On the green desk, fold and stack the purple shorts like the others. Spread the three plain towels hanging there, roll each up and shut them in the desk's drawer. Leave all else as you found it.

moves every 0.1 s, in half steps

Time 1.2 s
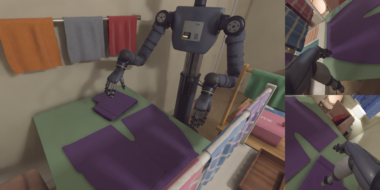C532 R466617442500600500447500415096t515488623i521606624m504606625r487607622l472604602e499597534 L577633404500600500553500585096t515512623i521394624m504394625r487393622l472396602e655604467

hold
R500496502497506505500 L500502508500502500500
R501492506493516513500 L501504521500504500500
R504488509490524518500 L504504530500506500500
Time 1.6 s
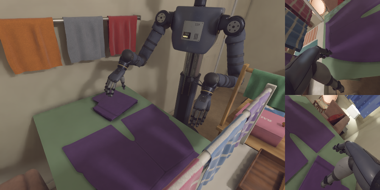C532 R466615442493600497441493420096t515488623i521606624m504606625r487607622l472604602e501598535 L577634407500600500555500584096t515512623i521394624m504394625r487393622l472396602e656604468

R502486509489526520500 L505504532500506500500
R503486507489524520500 L505506532500506500500
R501488506489524520500 L504506530500506500500
R501488506489524520500 L502506529500506500500
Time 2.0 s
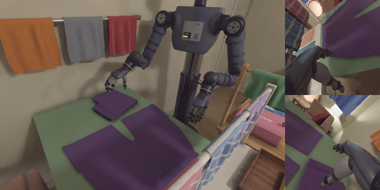C532 R466612444477597491429477434096t515488623i521606624m504606625r487607622l472604602e508602537 L578635414500600500558500581096t515512623i521394624m504394625r487393622l472396602e660604472

R503488507489524520500 L502506529500506500500
R503488507489524520500 L503506531500506500500
R503490507489524520500 L505506532500506500500
R501488506489526520500e519506496 L504506530500506500500
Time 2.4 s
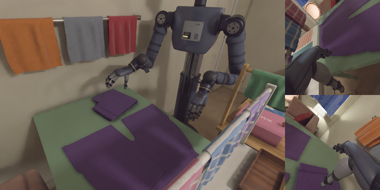C532 R466609445461591489422460451096t515488623i521606624m504606625r487607622l472604602e515605537 L578636421500600500562500578096t515512623i521394624m504394625r487393622l472396602e663604476

R501490506491526521500e500500498 L504504530500506500500
R501490506491524521500e499500496 L504504530502506500500
R501490506490524518500e502500492 L502506529502506500500
R501488504490524518500e494496488 L503506531500506500500
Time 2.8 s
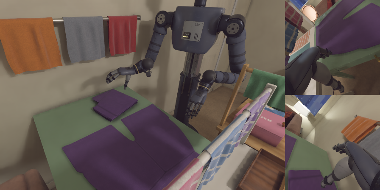C532 R465607447445583491422445470096t515488623i521606624m504606625r487607622l472604602e516605536 L579637428500600500566500575096t515512623i521394624m504394625r487393622l472396602e666603480

R501488504489524520500e495496485 L503506531500506500500
R499490506489524520500e498498483 L504506530500506500500
R501490506490524518500e492494480 L504506530500506500500
R499488504490524518500e493492476 L503506531500506500500
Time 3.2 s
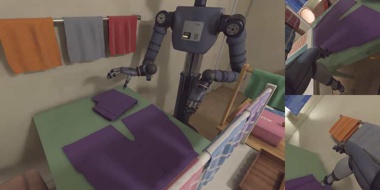C532 R465603448432573496428432490096t515488623i521606624m504606625r487607622l472604602e514604533 L580639435500600500569500572096t515512623i521394624m504394625r487393622l472396602e670602484

R499488504489524520500e502496472 L502506529500506500500
R501492504493518515500 L501504521
R500498502499508506500 L502502509
hold
